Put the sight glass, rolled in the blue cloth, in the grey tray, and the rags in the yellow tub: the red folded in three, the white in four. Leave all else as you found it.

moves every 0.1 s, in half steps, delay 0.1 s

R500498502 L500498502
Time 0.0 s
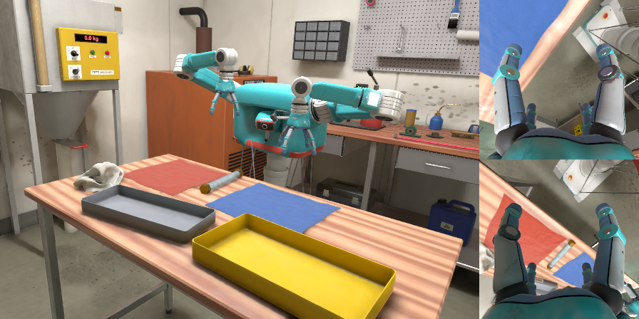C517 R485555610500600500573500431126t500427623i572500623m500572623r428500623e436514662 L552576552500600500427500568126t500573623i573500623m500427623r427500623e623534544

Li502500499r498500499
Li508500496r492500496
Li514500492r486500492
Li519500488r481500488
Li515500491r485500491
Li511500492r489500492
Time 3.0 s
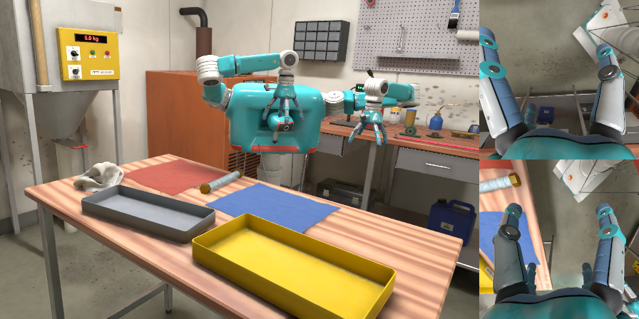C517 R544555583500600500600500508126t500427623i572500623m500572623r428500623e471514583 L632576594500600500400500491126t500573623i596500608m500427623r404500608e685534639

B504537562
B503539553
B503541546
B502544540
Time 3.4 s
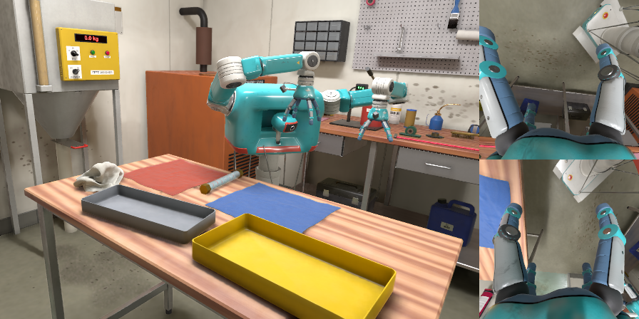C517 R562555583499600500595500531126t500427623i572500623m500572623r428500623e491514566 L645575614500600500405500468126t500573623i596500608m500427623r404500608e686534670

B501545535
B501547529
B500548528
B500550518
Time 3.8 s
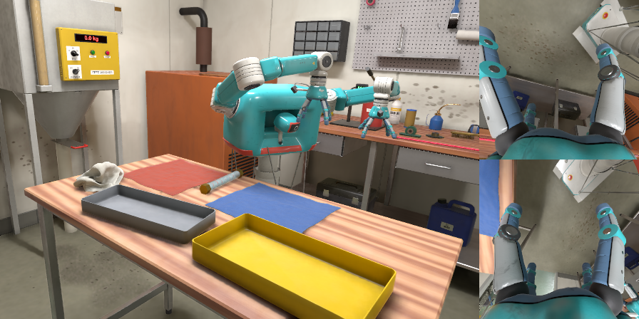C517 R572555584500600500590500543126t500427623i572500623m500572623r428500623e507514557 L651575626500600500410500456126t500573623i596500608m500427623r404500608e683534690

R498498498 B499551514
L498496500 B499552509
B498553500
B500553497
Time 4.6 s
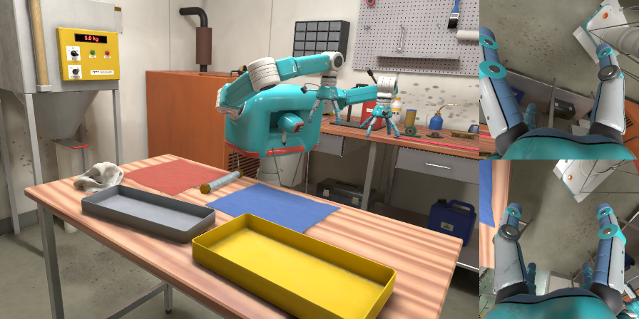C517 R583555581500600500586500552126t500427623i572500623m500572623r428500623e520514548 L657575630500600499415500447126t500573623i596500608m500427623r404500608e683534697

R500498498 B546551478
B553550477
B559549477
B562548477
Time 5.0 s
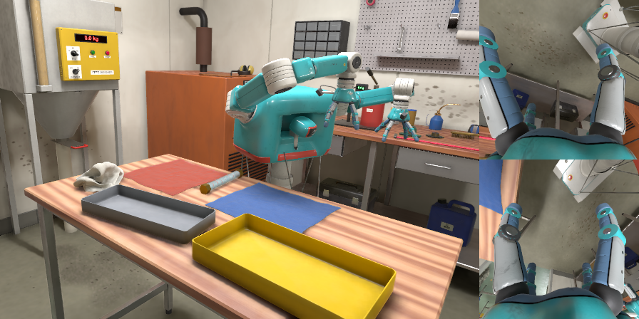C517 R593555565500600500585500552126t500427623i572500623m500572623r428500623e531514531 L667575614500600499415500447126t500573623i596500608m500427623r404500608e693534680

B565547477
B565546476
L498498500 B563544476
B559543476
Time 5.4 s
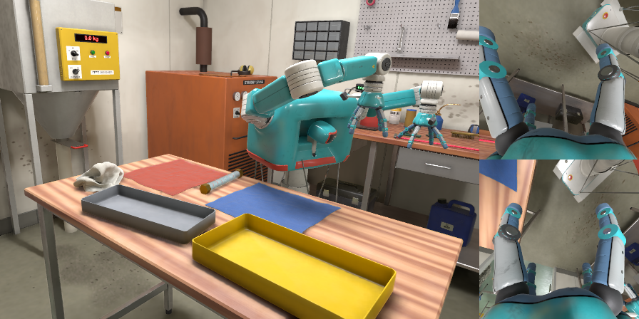C517 R610555537499600500586500552126t500427623i572500623m500572623r428500623e545514507 L684576586500600500415500447126t500573623i596500608m500427623r404500608e708534656

B553542476
B546542476
B537541475
B527541475
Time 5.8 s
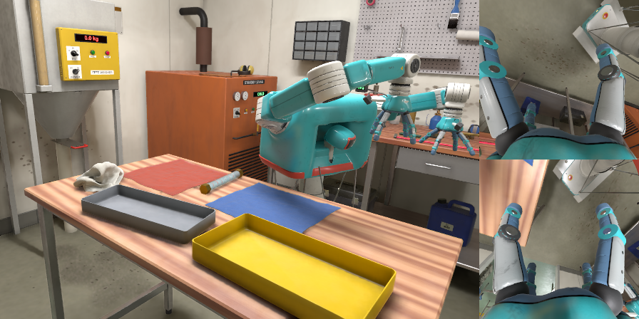C517 R622555518499600500586500552126t500427623i572500623m500572623r428500623e558514487 L696576567500600500415500447126t500573623i596500608m500427623r404500608e721534636

B517541475
hold
B499540471
B497539477
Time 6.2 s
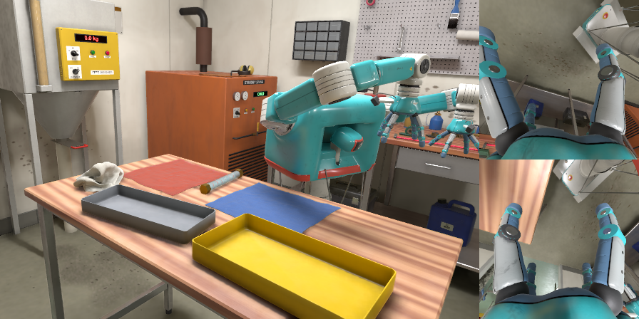C517 R622555511499600500588501548126t500427623i572500623m500572623r428500623e560514480 L698576557500600500413500451126t500573623i596500608m500427623r404500608e726534625

B497537488
B497537476
B497536463
R494496499 L496496499 B497534460
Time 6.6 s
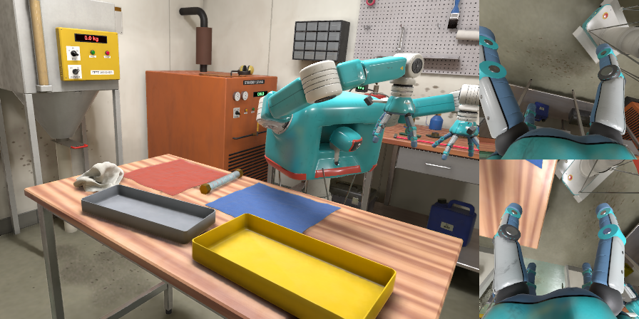C517 R617555509499600500591501541126t500427623i572500623m500572623r428500623e552514483 L696576549500600500409500458126t500573623i596500608m500427623r404500608e729534615

B497533454
B497532444
L496496499 B497530440
R498498500 B498527439
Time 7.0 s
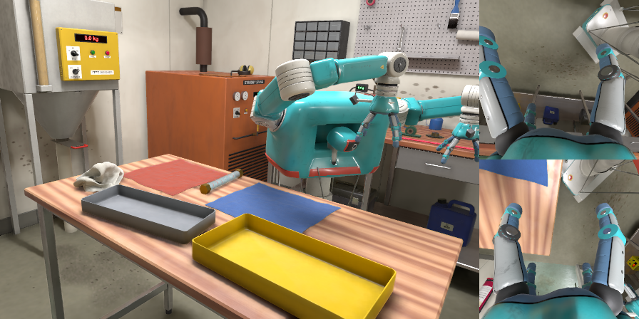C517 R604555507500600500596500526126t500427623i572500623m500572623r428500623e537514491 L689576534500600500404500473126t500573623i596500608m500427623r404500608e732534594

B498525433
B499523423
R496498499 B499521420
L500498500 B499518421
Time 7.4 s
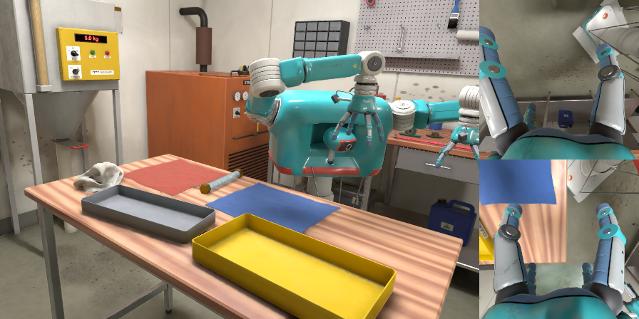C517 R587555506500600500600500506126t500427623i572500623m500572623r428500623e519514504 L676575515500600500400500493126t500573623i596500608m500427623r404500608e731534565

B500516419
B501513419
B502510417
L498498500 B503508417
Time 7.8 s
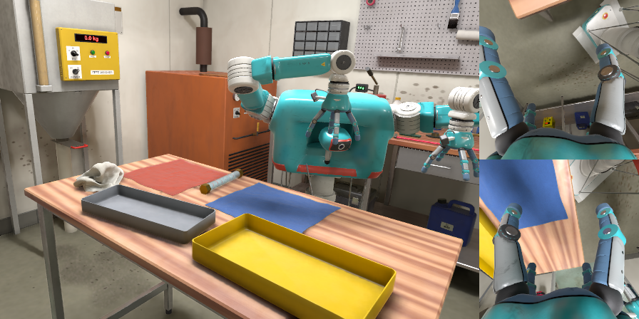C517 R569555510500600500598500482126t500427623i572500623m500572623r428500623e502514523 L657575497500600500401500517126t500573623i596500608m500427623r404500608e723534533

B503505419
B503503423
L500498500 B504500428
R500498500 B504498432
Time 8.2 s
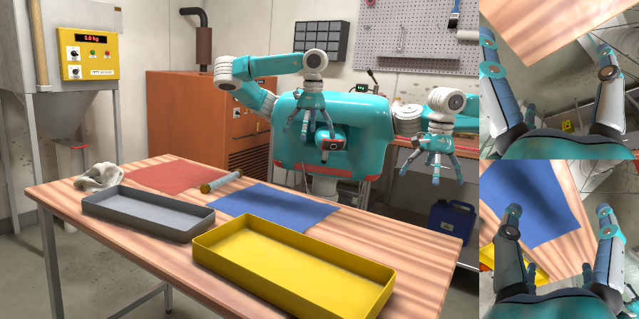C517 R552555516500600500592500460126t500427623i572500623m500572623r428500623e490514545 L635575484500600500408500539126t500573623i596500608m500427623r404500608e707534503

B504496436
B504494442
B503492451
B502490459
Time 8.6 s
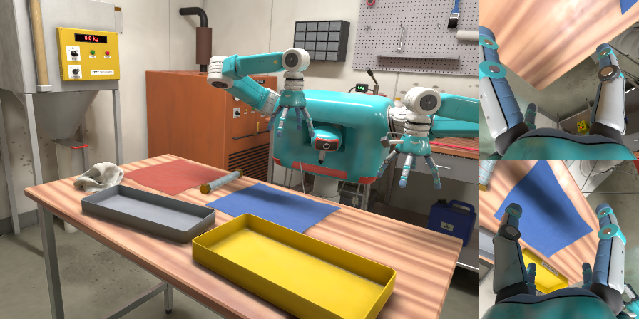C517 R539555522500600500583500444126t500427623i572500623m500572623r428500623e483514563 L615575476500600500417500555126t500573623i596500608m500427623r404500608e689534481

L502498502 B501489466
B501487474
B501486481
B500485490
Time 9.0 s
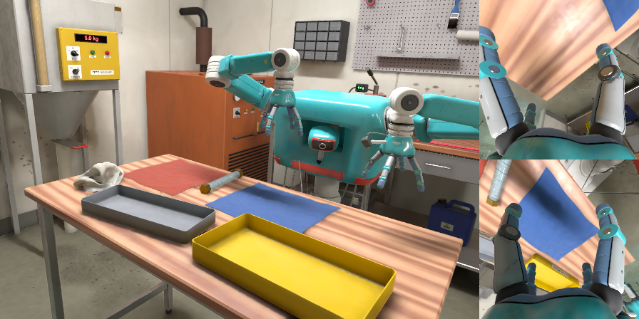C517 R533555526500600500577500436126t500427623i572500623m500572623r428500623e481514574 L604576473500600500422500563126t500573623i596500608m500427623r404500608e676534470

R504498501 L504496501
hold
L502498502
hold
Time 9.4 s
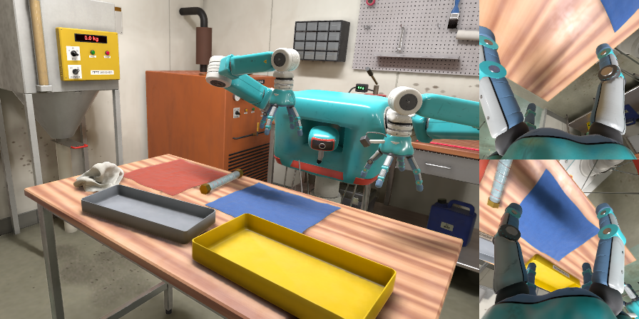C517 R534555527500600500577500436126t500427623i572500623m500572623r428500623e481514575 L604575473500600500423500564126t500573623i596500608m500427623r404500608e675534469

hold
hold
hold
hold
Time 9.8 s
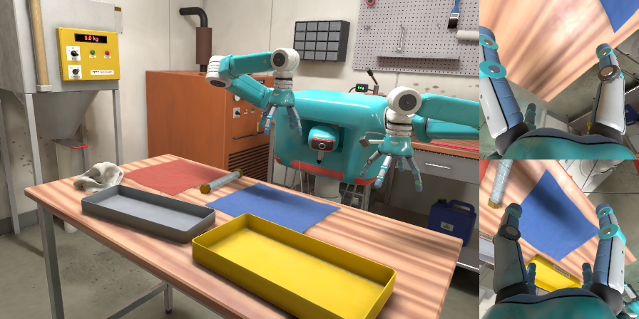C517 R533555527500600500576500435126t500427623i572500623m500572623r428500623e482514576 L604576473500600500423500564126t500573623i596500608m500427623r404500608e675534468

R487508507500492500500t500502500i499500500m500499500r501500500 L495496497500488500500t500497500m500503500 B500500500
R475520515500484500500t500505502i493500503m500493503r507500503 L491496496500474500500t500496501i500500501m500506502r500500501
R458532523500476500500t500503500i497500500m500497500r503500500 L482494493500458500500t500487504i498500502m500520505r502500502
R446540527500470500500t500504501i493500502m500493502r507500502 L477494488500446500500t500494500i500500501m500506500r500500501
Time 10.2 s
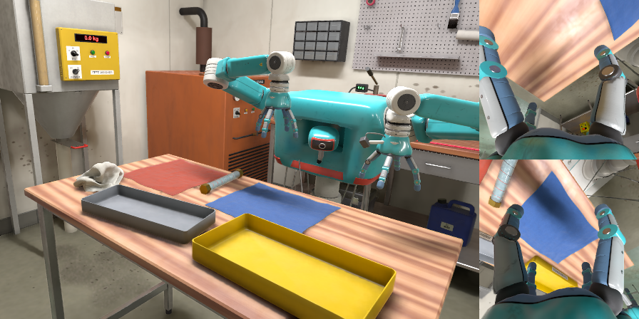C517 R529558529500600501581500442126t500430624i569500624m500570624r431500624e479516578 L602575472500600500415500553125t500569624i596500608m500431624r404500608e674534468

R441546530500466500500t500512503i481500504m500481504r519500504 L477492486500442500500t500492499m500507498
R439546531500464500500t500503499i497500498m500497498r503500498 L477492488500440500500t500495498m500502497
R439546533500464500500i502500497m500502497r498500497 L475492489500438500500t500494499m500506498
R439548531498464500500t500501497i503500496m500503496r497500496 L475494487500438500500t500493499i501500499m500509499r499500499
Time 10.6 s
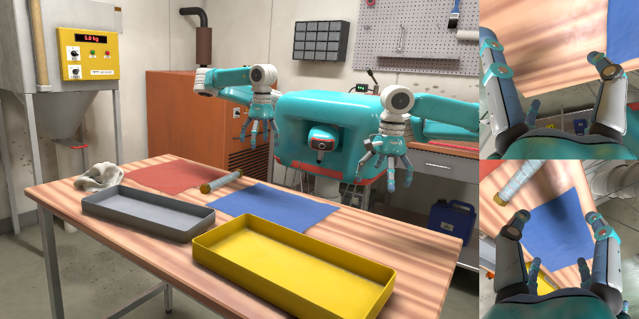C517 R518567535500600501592500461106t500438626i558500627m500558627r442500627e469525586 L597574469500600500402500518105t500560624i595500609m500441624r405500609e668535465

R439548531498464500500t500502499e465530558 L475494487498438498500t500492499m500511499
R437546531500464502500t500507500i497500500m500497500r503500500e469530557 L477492486498438498500t500493500m500512500
R437546533500464502500i495500500m500495500r505500500e473534557 L477492486500438500500t500493500m500512500
R439548531500464500500t500509500i495500500m500495500r505500500e475530560 L475492487500440500500t500494500m500512500
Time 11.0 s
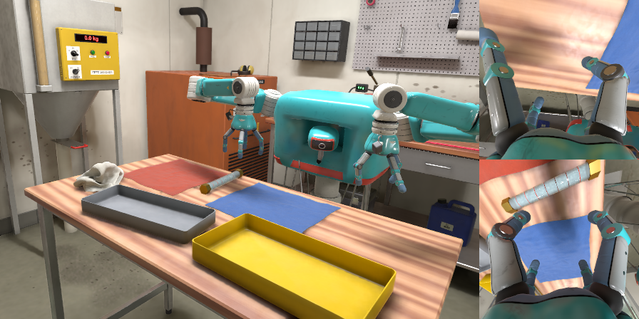C517 R503580542500600500600500491106t500441623i560500623m500560623r440500623e461532598 L591573465500600500406500466083t500550623i595500610m500454623r405500610e662535463

R441546530500466500500t500507500i495500500m500495500r505500500e479528559 L477494488500440500500t500493500m500512500
R444542528500468500500t500507500i495500500m500495500r505500500e486526550 L479494488498444500500t500493500m500512500
R456532523500474500500i495500500m500495500r505500500 L484494491498456500500t500490500m500507500
R469522517500482502500t500498500i495500500m500495500r505500500 L487494495500468500500t500488500m500505500
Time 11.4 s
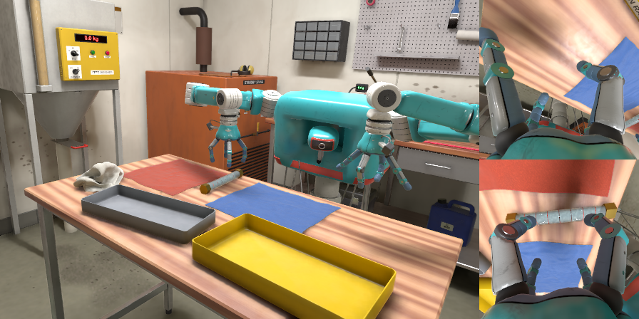C517 R490590548500600500599500515091t500449623i554500623m500554623r446500623e457539611 L586572463500600500428500430061t500542623i595500610m500467623r405500610e657535462

R486510509500490502500t500499500i496500500m500496500r504500500 L493496497500482500500t500488500m500504500
Rt500500499 L500498500t500495499i501500499m500510498r499500499
Rt500499500i497500500m500497500r503500500 Lt500489496i499500501m500521493r501500501
Rt500505500i489500500m500489500r511500500 Lt500497499i502500499m500503499r498500499
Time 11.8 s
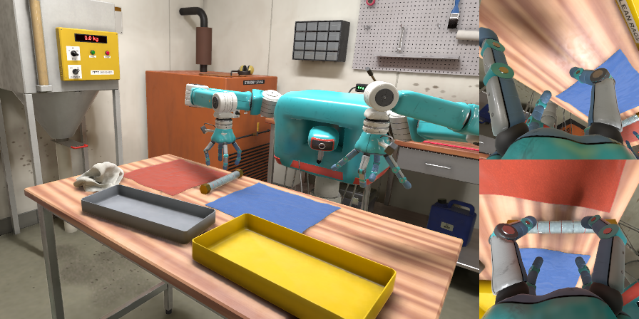C517 R487592550500600500598500522087t500449623i550500623m500550623r450500623e456540615 L585572462500600500436500423042t500530623i594500610m500475622r406500610e655535461

Rt500502500i499500500m500499500r501500500 Lt500491498i500500499m500506498r500500499
Ri502500500m500502500r498500500 Lt500502502i502500498m500489503r498500498
L502496502t500503502i503500497m500491503r497500497
R502494502 L505494503i503500497r497500497
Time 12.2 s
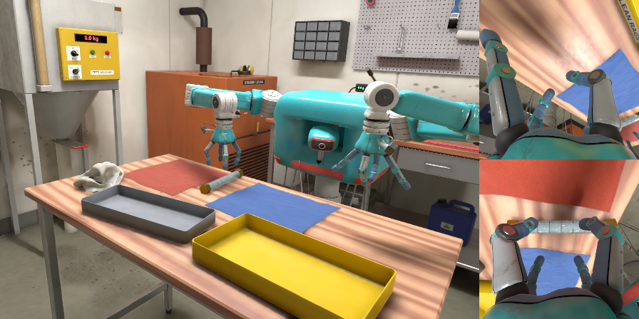C517 R487592550500600500598500521083t500451623i547500623m500547623r453500623e456540615 L585572462500600500436500423032t500524622i593500611m500479621r407500611e655535461

Li503500497r497500497
Li503500497r497500497
hold
hold
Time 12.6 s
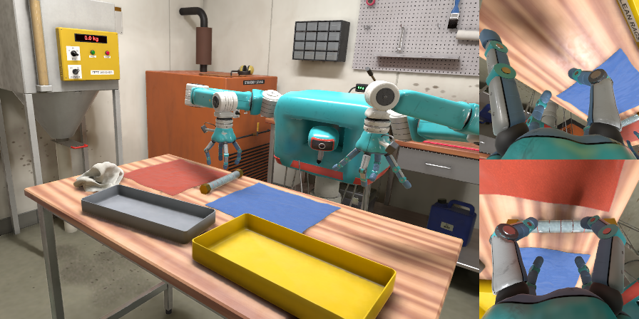C517 R487592550500600500598500521084t500451623i549500623m500549623r451500623e456540615 L585572462500600500436500423042t500528623i593500611m500473623r407500611e656535461

R502518502
R504538501
R504548501
R504548501
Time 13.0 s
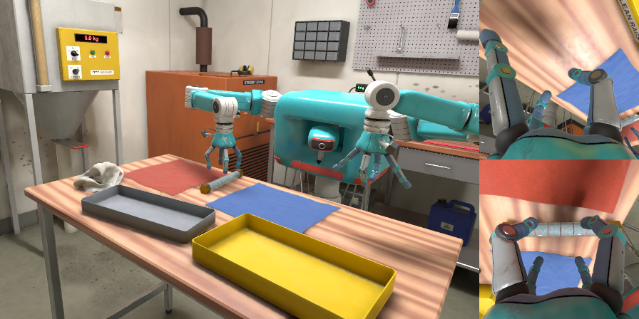C517 R488597550500600501598500521084t500451623i549500623m500549623r451500623e456542614 L585572462500600500436500423042t500528623i593500611m500472623r407500611e656535461

R502542502
R502534502
R500526502
R500522502
